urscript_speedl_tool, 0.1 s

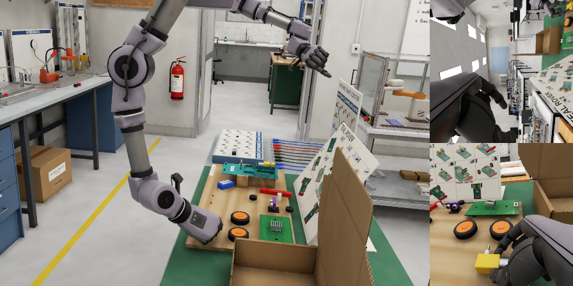R 14 561 921, 10 76 64, 96 9 -26, 9, tips 15 30 124, 22 63 125, 5 44 63, -12 42 56, -28 39 51. L 419 167 1388, 69 50 -52, 43 30 85, 23, tips 15 -20 124, 23 -73 126, 5 -43 74, -11 -40 66, -27 -37 59. Base. Camera 597, 2 31 95, 100 -6 0

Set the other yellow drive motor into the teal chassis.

speedl(in_tool([0.000, 0.000, 0.000, 0.00, 0.00, 0.00]), a=5) # right
rq_move(255) # right
set_thumb([0.000, 0.000, 0.000]) # right
set_index([0.000, 0.000, 0.000]) # right
set_middle([0.000, 0.000, 0.000]) # right
set_ring([0.000, 0.000, 0.000]) # right
set_little([0.000, 0.000, 0.000]) # right
speedl(in_tool([0.000, 0.000, 0.000, 0.00, 0.00, 0.00]), a=5) # left
rq_move(196) # left
set_thumb([0.000, 0.000, 0.000]) # left
set_index([0.000, 0.000, 0.000]) # left
set_middle([0.000, 0.000, 0.000]) # left
set_ring([0.000, 0.000, 0.000]) # left
set_little([0.000, 0.000, 0.000]) # left
set_base([0.000, 0.000, 0.00])
